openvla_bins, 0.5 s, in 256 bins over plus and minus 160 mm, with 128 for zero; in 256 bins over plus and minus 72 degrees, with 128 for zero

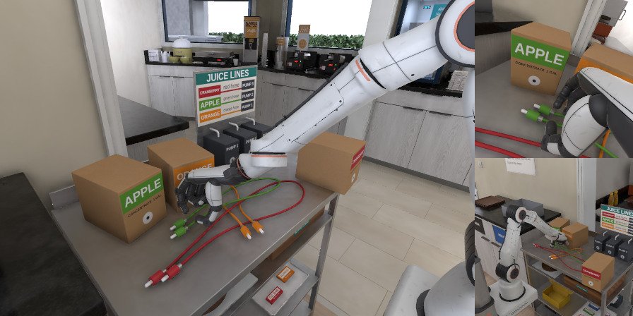R -128 167 734, -35 91 22, -77 -41 49, 14, tips 24 41 155, 25 92 157, 8 61 105, -14 57 94, -30 55 85. Base. Camera 504, 2 -90 -44

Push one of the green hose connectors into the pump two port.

100 147 103 126 125 128 26 128 128 128 128 128 128 128 128 128 128 128 128 128 128 128 128 128 128
